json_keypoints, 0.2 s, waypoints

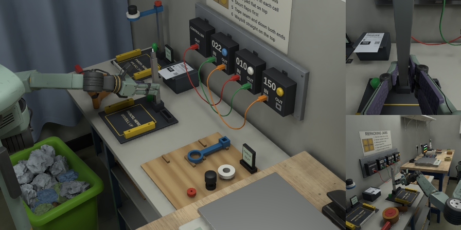R 775 -87 120, 84 -33 -42, -37 -93 0, 19. Camera -363 -1208 1165, 60 54 -60, 64 -77 -6
{"arm": {"points": [674.1, -47.6, 170.7, 782.6, -69.0, 120.1, 768.2, -105.7, 120.0]}}

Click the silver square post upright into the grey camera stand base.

{"arm": {"points": [674.1, -47.7, 164.7, 780.5, -74.4, 114.1, 770.4, -100.2, 114.0]}}
